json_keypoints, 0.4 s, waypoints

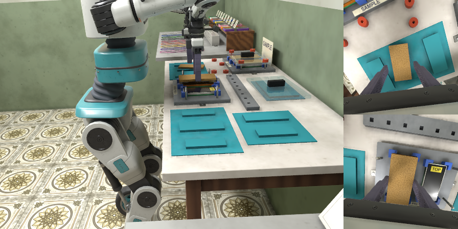R 345 73 56, 0 0 -100, 1 -100 0, 76. L 338 394 54, 0 0 -100, -24 -97 1, 81. Base. Camera 247 -1225 437, -2 92 -40, 100 0 -5
{"right": {"points": [344.5, 73.7, 175.7, 344.4, 120.9, 55.5, 345.1, 25.4, 55.9]}, "left": {"points": [338.7, 394.5, 174.2, 326.1, 345.0, 54.5, 350.5, 442.9, 53.9]}, "base": [0.0, 0.0, 0.000]}

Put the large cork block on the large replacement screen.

{"right": {"points": [345.4, 73.2, 173.8, 344.9, 118.8, 53.7, 346.4, 26.9, 54.0]}, "left": {"points": [339.0, 393.4, 170.2, 327.3, 344.6, 50.1, 351.8, 442.6, 50.3]}, "base": [0.1, 0.0, 0.000]}
